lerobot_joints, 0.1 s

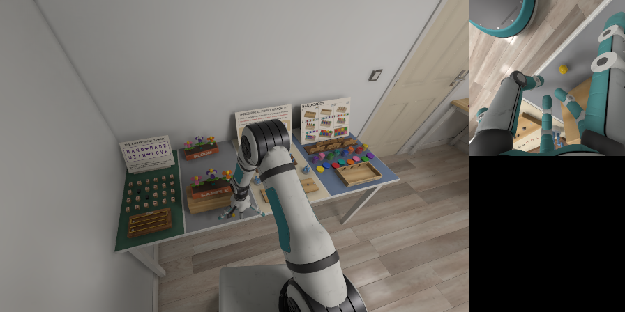R joints -17 56 108 -9 16 25, 512 123 66, 1 -4 -100, 100 1 1, 28, tips 0 -22 146, 111 -37 130, 13 18 146, -13 18 147, -113 -37 129. Torso joints 824. Base. Camera 23 184 1009, 69 -4 -72, -5 -100 0
{"j1.pos": -16.5, "j2.pos": 55.8, "j3.pos": 107.7, "j4.pos": -9.3, "j5.pos": 16.4, "j6.pos": 24.8, "grip.pos": 18, "thumb_x.pos": 0.0, "thumb_y.pos": -21.7, "thumb_z.pos": 146.3, "index_x.pos": 111.4, "index_y.pos": -36.5, "index_z.pos": 130.5, "middle_x.pos": 13.1, "middle_y.pos": 17.9, "middle_z.pos": 146.2, "ring_x.pos": -12.7, "ring_y.pos": 18.1, "ring_z.pos": 146.6, "little_x.pos": -113.1, "little_y.pos": -36.8, "little_z.pos": 128.9, "t1.pos": 824.1, "forward.pos": 0.0, "left.pos": 0.0, "turn_left.pos": 0.0}

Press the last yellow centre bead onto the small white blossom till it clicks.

{"j1.pos": -17.5, "j2.pos": 57.3, "j3.pos": 105.2, "j4.pos": 0.1, "j5.pos": 17.4, "j6.pos": 11.8, "grip.pos": 18, "thumb_x.pos": 0.0, "thumb_y.pos": -21.7, "thumb_z.pos": 146.4, "index_x.pos": 113.4, "index_y.pos": -37.2, "index_z.pos": 128.4, "middle_x.pos": 13.1, "middle_y.pos": 18.3, "middle_z.pos": 146.0, "ring_x.pos": -12.6, "ring_y.pos": 18.0, "ring_z.pos": 146.6, "little_x.pos": -113.3, "little_y.pos": -36.3, "little_z.pos": 128.8, "t1.pos": 824.0, "forward.pos": -0.1, "left.pos": 0.0, "turn_left.pos": 0.0}
